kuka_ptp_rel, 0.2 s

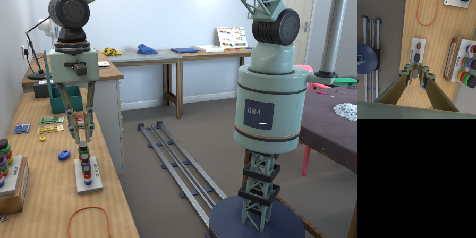R joints 21 46 97 1 36 -76, 802 -290 130, 1 0 -100, 82 -57 1, 16. Torso joints 223. Base. Camera 1313 403 485, -77 -53 -35, -57 82 0

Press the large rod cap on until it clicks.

PTP_REL {A1 1.93, A2 0.62, A3 1.04, A4 0.01, A5 -1.67, A6 -1.94}
GRIP(0.0)
